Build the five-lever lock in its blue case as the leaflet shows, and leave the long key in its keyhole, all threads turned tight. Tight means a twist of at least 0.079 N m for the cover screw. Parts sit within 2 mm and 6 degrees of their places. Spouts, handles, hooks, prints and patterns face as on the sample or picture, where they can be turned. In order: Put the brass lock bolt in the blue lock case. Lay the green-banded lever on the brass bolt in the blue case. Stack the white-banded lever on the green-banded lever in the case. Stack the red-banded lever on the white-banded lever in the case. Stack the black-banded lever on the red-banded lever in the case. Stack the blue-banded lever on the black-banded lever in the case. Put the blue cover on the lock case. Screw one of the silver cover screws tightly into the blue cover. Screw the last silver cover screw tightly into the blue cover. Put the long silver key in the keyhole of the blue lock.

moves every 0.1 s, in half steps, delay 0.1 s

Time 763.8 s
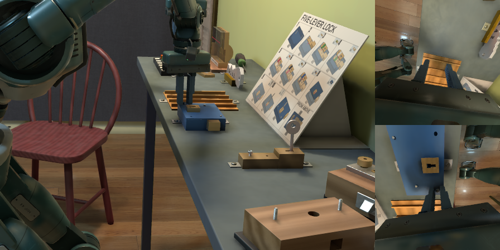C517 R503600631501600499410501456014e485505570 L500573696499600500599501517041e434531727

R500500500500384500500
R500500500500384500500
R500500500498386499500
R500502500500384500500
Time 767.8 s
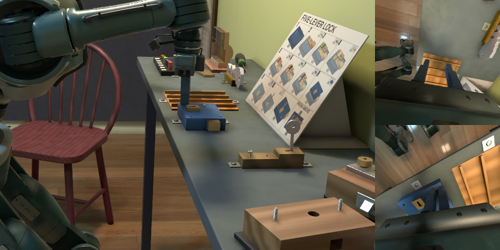C517 R503600631501600499519501598008e500531558 L500573696499600500599501517041e434531727

R499500502503616499500
R499500502503616499500
R499500502503618499500
R499500502501616498500e491476507
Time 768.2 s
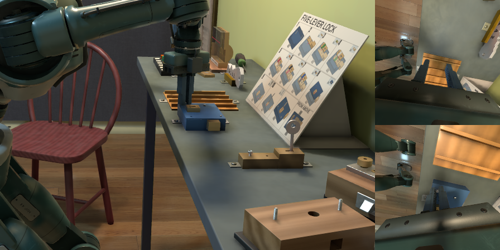C517 R503600631501600499587500550008e499527559 L500573696499600500599501517041e434531727

R499500502501616498500
R501500503503616499500
R501500503503616499500
R501500503501616498500
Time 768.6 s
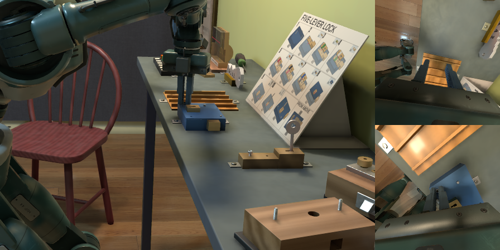C517 R503600631501600499594499467008e497523560 L500573696499600500599501517041e434531727

R501500503501616498500e485470511
R502500501501616498500
R502500501501616498500
R502500501501616498500
